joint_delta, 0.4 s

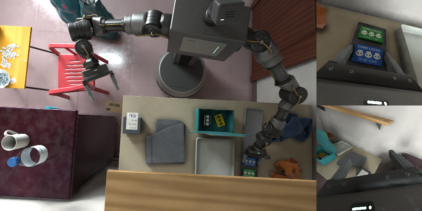R joints 11 75 43 126 -65 12 -100, 463 -422 448, 81 53 -23, 58 -72 38, 110. L joints 60 56 -83 71 -11 -16 -89, 722 517 24, 82 3 -57, 4 -100 1, 93. Torso joints 707. Base. Camera 536 -162 1235, -7 -1 -100, -17 99 0

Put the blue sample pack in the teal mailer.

R501502497500503499501500 L498499498500503496496487 B500500500
